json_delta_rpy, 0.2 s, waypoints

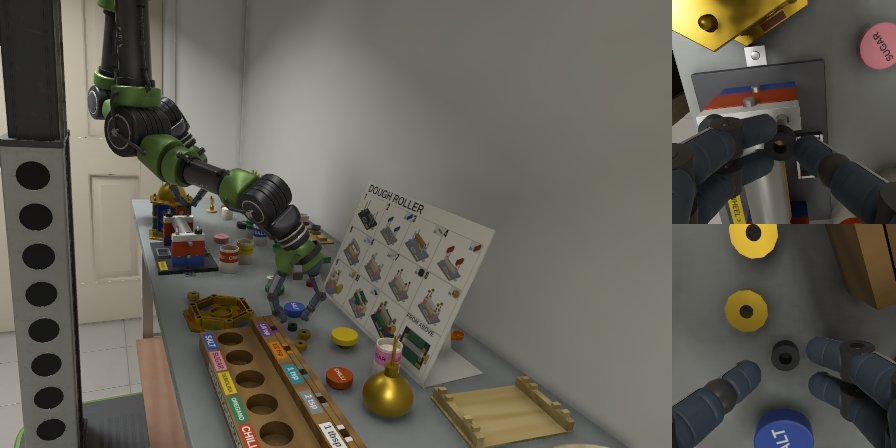R 347 -520 37, -1 0 -100, -95 30 1, 26, tips 0 -22 146, 12 21 147, -12 21 147. L 225 1 138, 0 0 -100, 98 -20 0, 10, tips 0 14 146, 12 -13 147, -12 -13 147. Base. Camera 19 -1300 456, 44 86 -26, 90 -43 10

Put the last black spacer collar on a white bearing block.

{"right": {"position": {"x": 0.1, "y": 0.3, "z": -1.8}, "rotation": {"roll": 0.1, "pitch": 0.0, "yaw": 0.0}, "thumb": {"thumb_x": 0.0, "thumb_y": -0.1, "thumb_z": 0.0}, "index": {"index_x": 0.0, "index_y": 0.1, "index_z": 0.0}, "middle": {"middle_x": 0.0, "middle_y": 0.1, "middle_z": 0.0}}, "left": {"position": {"x": 0.0, "y": 0.1, "z": -0.7}, "rotation": {"roll": -0.1, "pitch": 0.2, "yaw": 0.0}, "grip": 0.00, "thumb": {"thumb_x": 0.0, "thumb_y": -2.3, "thumb_z": -0.8}, "index": {"index_x": 0.0, "index_y": 2.2, "index_z": -0.8}, "middle": {"middle_x": 0.0, "middle_y": 1.4, "middle_z": -0.4}}, "base": {"forward": 0.0, "left": 0.2, "turn_left": 0.0}}
